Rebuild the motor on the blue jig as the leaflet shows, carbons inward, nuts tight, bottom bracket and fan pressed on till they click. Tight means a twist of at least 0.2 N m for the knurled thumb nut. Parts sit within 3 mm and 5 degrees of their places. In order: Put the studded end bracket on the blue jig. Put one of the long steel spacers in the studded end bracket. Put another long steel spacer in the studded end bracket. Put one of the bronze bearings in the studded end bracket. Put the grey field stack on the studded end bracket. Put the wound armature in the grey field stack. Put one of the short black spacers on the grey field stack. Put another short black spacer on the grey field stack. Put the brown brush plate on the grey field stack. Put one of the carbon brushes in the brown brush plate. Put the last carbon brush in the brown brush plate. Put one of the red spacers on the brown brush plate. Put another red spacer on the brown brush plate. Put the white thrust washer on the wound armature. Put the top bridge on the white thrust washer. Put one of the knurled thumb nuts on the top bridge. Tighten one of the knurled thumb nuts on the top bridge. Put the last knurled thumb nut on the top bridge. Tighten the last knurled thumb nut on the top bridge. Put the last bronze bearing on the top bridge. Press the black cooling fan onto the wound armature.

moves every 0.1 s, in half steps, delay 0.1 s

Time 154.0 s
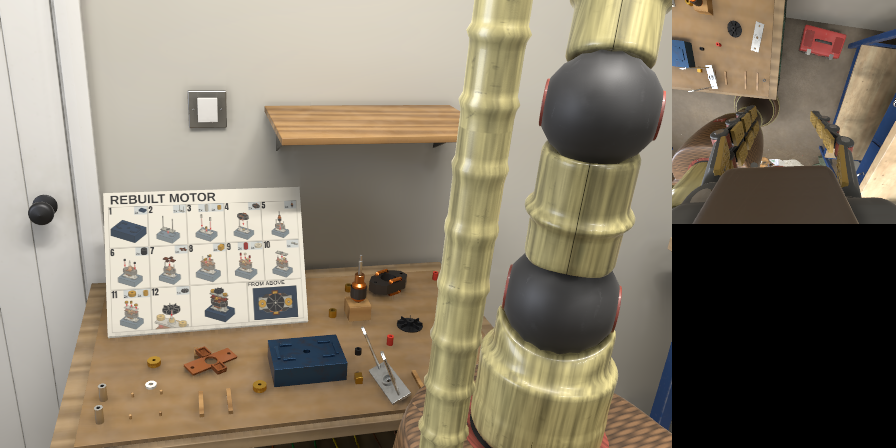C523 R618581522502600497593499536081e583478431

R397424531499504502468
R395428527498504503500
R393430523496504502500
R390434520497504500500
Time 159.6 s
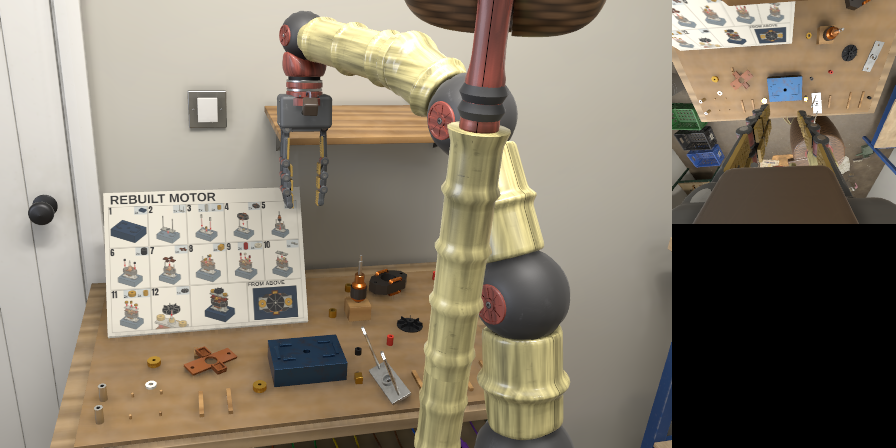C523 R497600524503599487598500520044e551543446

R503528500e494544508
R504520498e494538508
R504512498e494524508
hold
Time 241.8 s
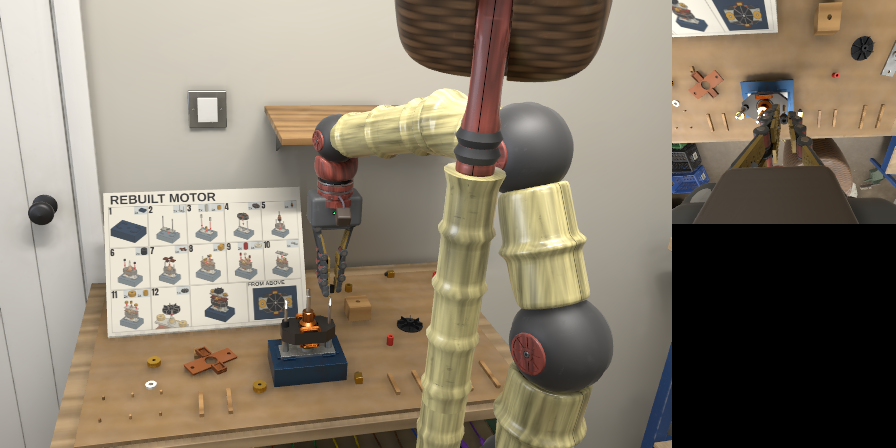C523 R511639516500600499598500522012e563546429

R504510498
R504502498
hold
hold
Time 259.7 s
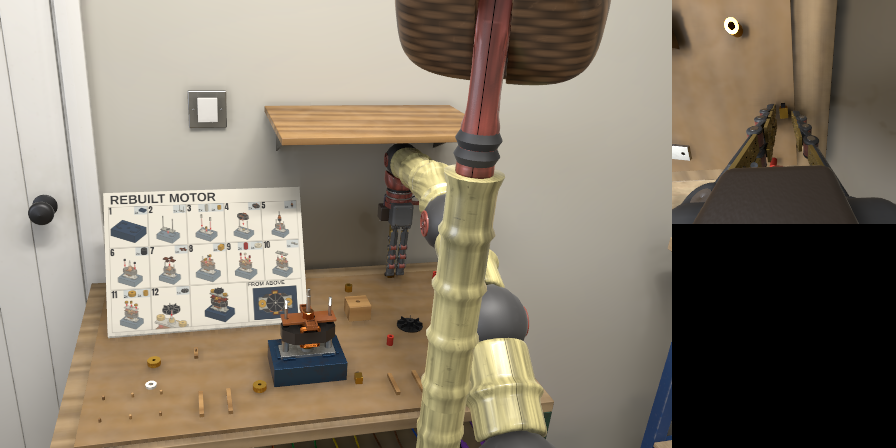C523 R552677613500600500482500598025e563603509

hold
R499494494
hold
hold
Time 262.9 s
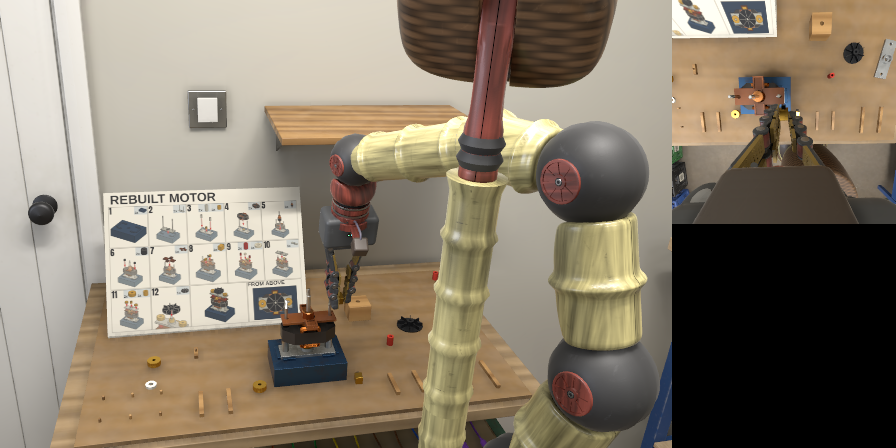C523 R513639505497598518597499524012e574546411

R453504500476502495500
R479498502488500499500
hold
R504494498
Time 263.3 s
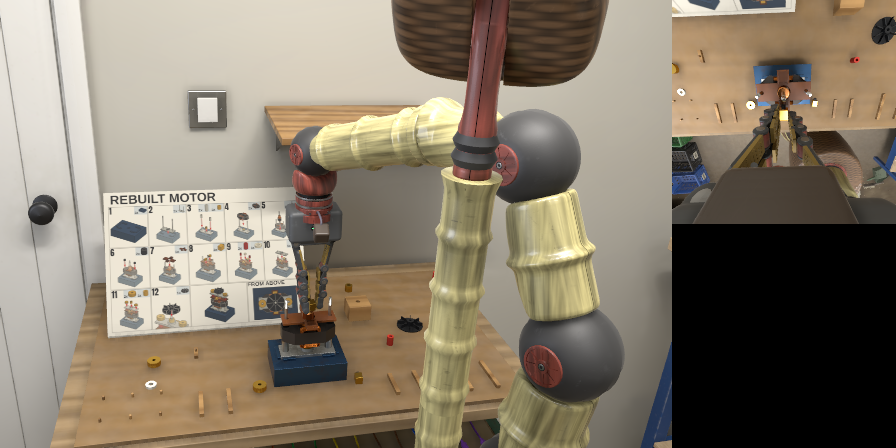C523 R502641504501600500598499522012e564547423

hold
hold
hold
R502498501
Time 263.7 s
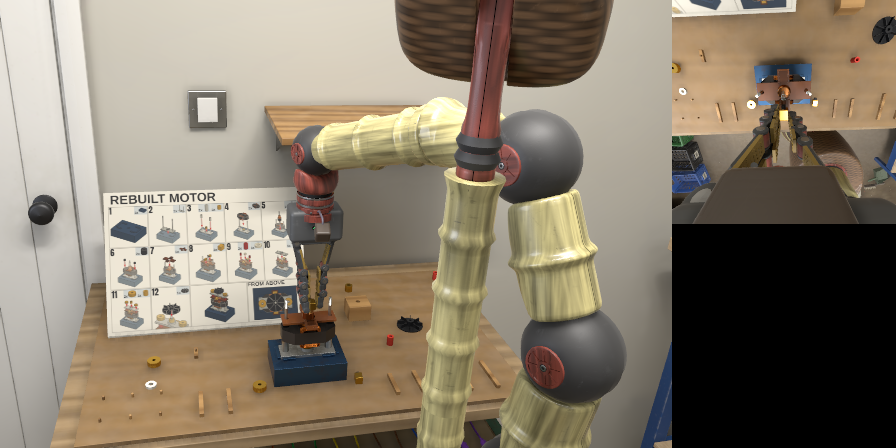C523 R502640504500600500598500522012e564547423

R502498504
hold
hold
hold
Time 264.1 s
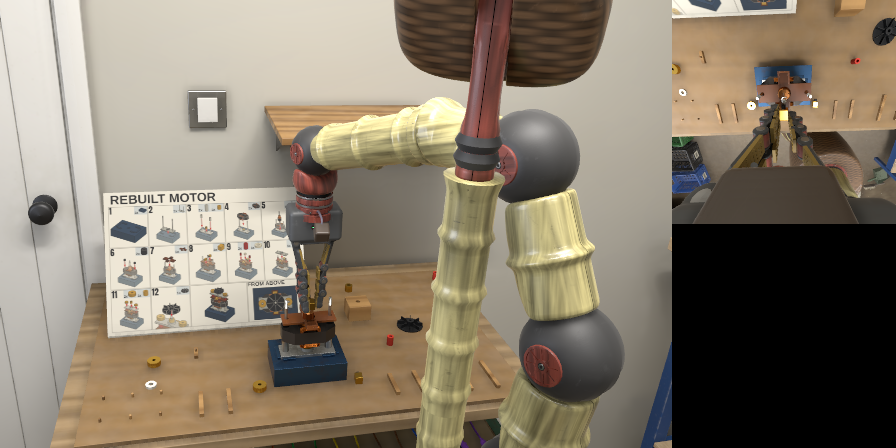C523 R502641505500600500598500522012e564547424

R504498498498500499500
R504508498495500494500
R503518500490502487500
R503524500486502482500
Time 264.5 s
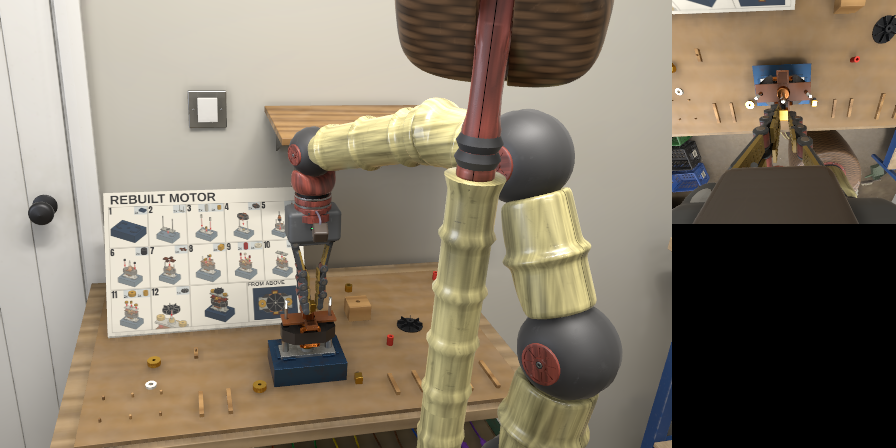C523 R502643505505600496598496521012e561548428

R503524500488500483500
R504520498493500490500
R504512498
R502504497
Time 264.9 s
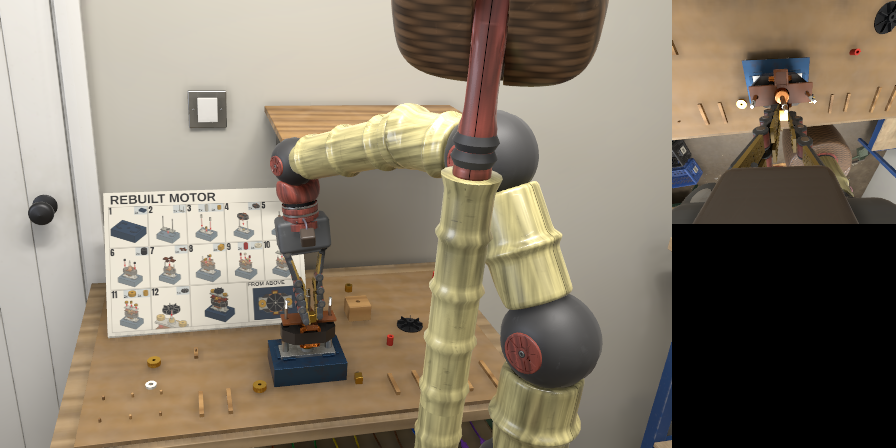C523 R502648505513599490597489522012e556550433

R500500497
R498500499499500502500
R499500502498500506500
R503500502497500510500
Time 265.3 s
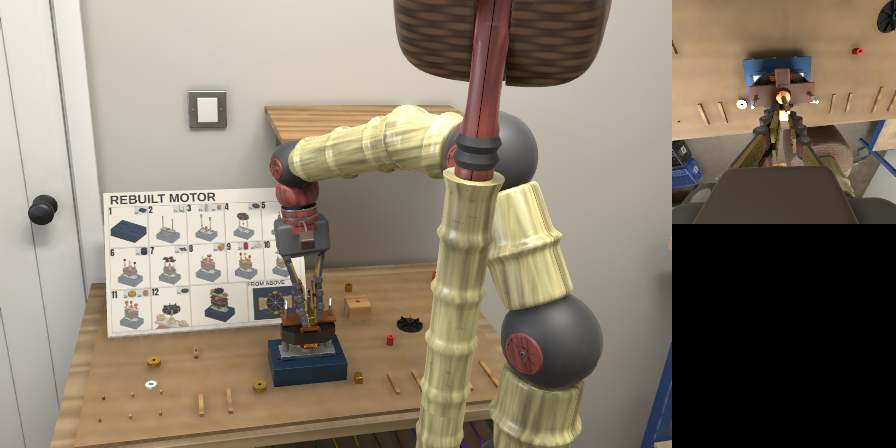C523 R501648505512599489597490522012e555550434

R506500502498500516500
R506500502504500515500
R507498500510500510500
R506498495515500506500
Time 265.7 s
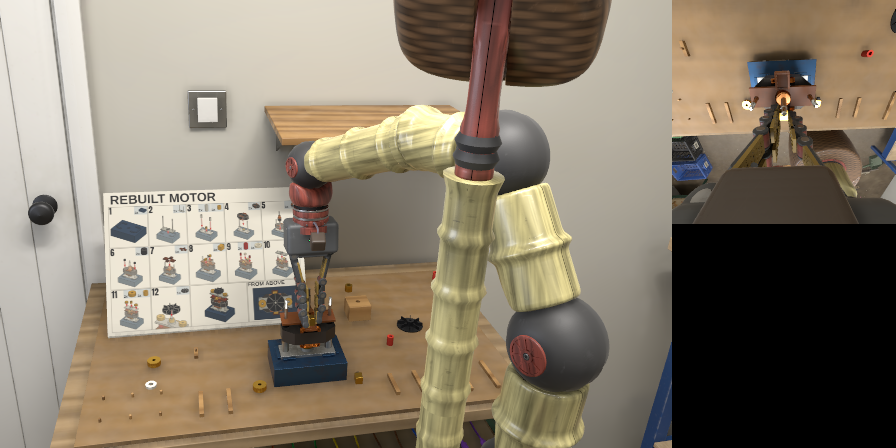C523 R502649506502600492598500522012e559549430

R506500492516500505500
R505500494510500503500
R504500498
hold
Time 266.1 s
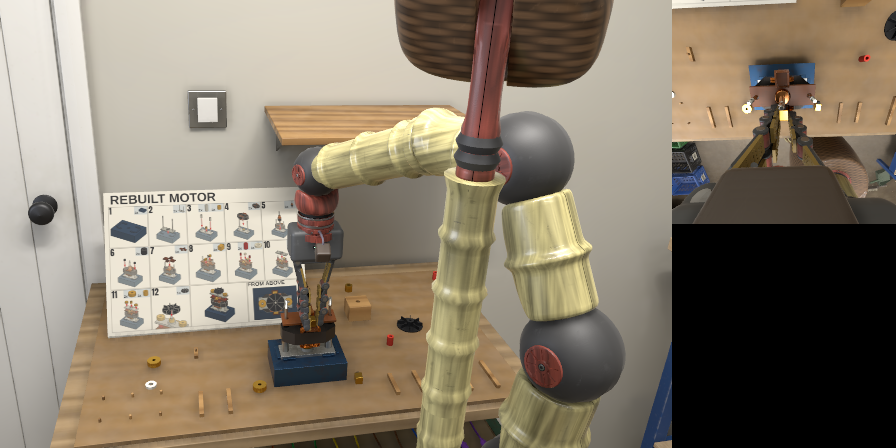C523 R503649505500600500598500522012e563548425

hold
R503500500500500500510
R503500500500500500507
hold
hold
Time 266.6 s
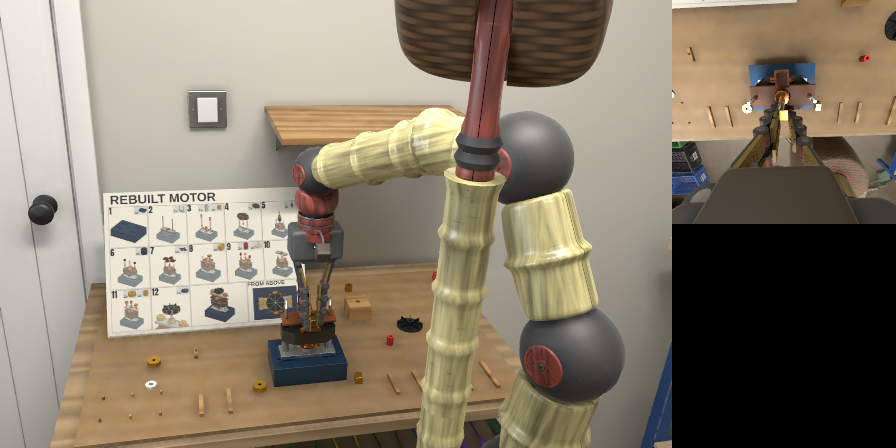C523 R503650505500600500598500522014e563548426

hold
hold
R501488498
R501472498
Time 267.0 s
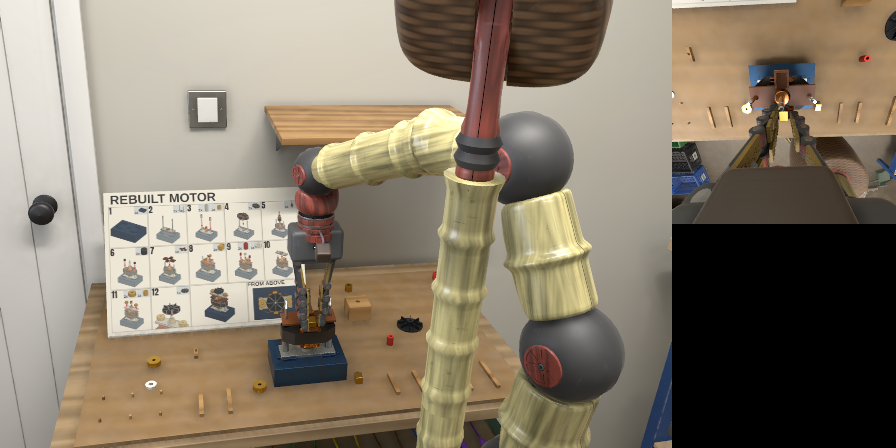C523 R503649505500600499598500522020e563548425

R504446498
R506420499500498500500
R508416499500484500500
R514432498500462500500
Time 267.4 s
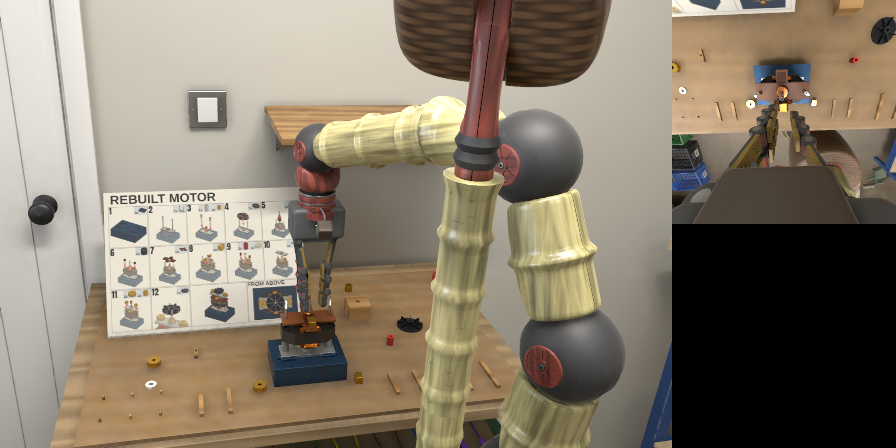C523 R503637505500600500597500524020e564547423

R526452499500444500503
R540462500500432500500
R551476498498428499500
R558488496498426499500
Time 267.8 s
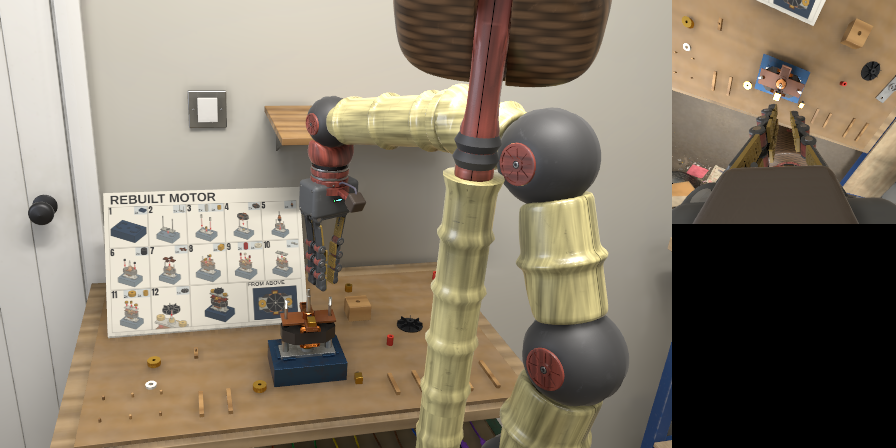C523 R509627504500600500578500562020e568545420

R555506496500426500500
R552520497500426500500
R547532497501426498500
R540538497501426498500
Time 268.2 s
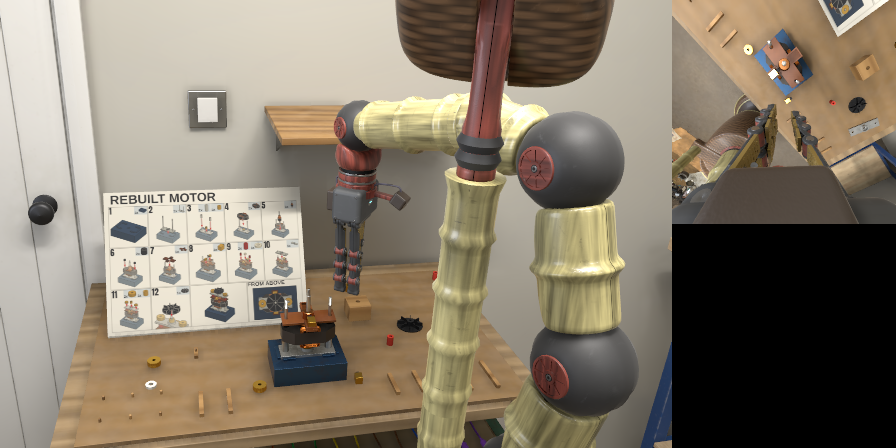C523 R520630503500600499534501594023e572545415

R534544495500426500500
R527550498500426500500
R520554497500426500500
R514556498500424500500
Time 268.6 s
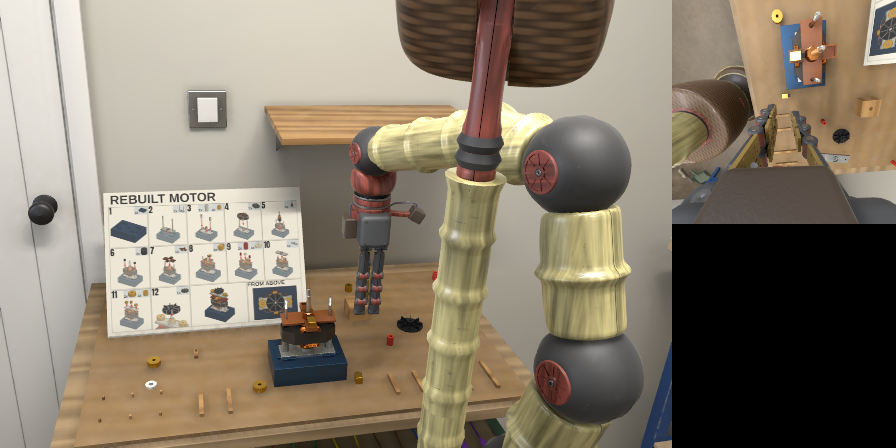C523 R527641503500600500479500598023e573546413

R511554498502426501500
R510554497500426500500
R507554498500426500500
R506556499500426500500
